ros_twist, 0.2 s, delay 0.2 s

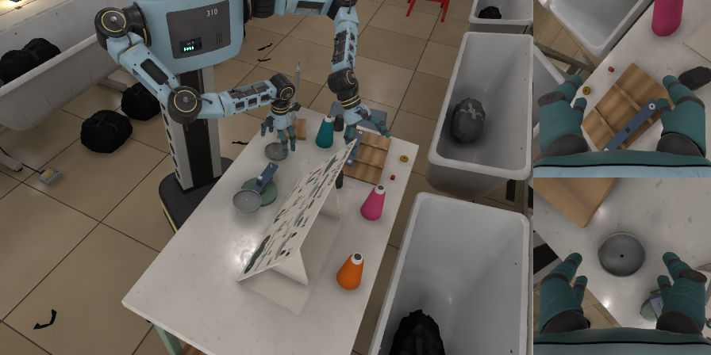R 327 164 61, 0 0 -100, 99 13 0, 106, tips 19 -61 131, 19 61 131, -19 61 131, -19 -61 131. L 542 378 130, 62 19 -76, -17 -92 -37, 106, tips 19 61 131, 19 -61 131, -19 -61 131, -19 61 131. Base. Camera 1119 -397 942, -56 37 -74, 52 85 3

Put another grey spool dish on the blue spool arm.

right_twist: {linear: {x: -0.001, y: -0.001, z: -0.082}, angular: {x: 0.00, y: 0.00, z: 0.00}}
right_gripper: {position: 0.106}
right_thumb: {thumb_x: 0.000, thumb_y: 0.000, thumb_z: 0.000}
right_index: {index_x: 0.000, index_y: 0.000, index_z: 0.000}
right_middle: {middle_x: 0.000, middle_y: 0.000, middle_z: 0.000}
right_ring: {ring_x: 0.000, ring_y: 0.000, ring_z: 0.000}
left_twist: {linear: {x: 0.000, y: 0.000, z: 0.000}, angular: {x: 0.00, y: 0.00, z: 0.00}}
left_gripper: {position: 0.106}
left_thumb: {thumb_x: 0.000, thumb_y: 0.000, thumb_z: 0.000}
left_index: {index_x: 0.000, index_y: 0.000, index_z: 0.000}
left_middle: {middle_x: 0.000, middle_y: 0.000, middle_z: 0.000}
left_ring: {ring_x: 0.000, ring_y: 0.000, ring_z: 0.000}
cmd_vel: {linear: {x: 0.000, y: 0.000}, angular: {z: 0.00}}
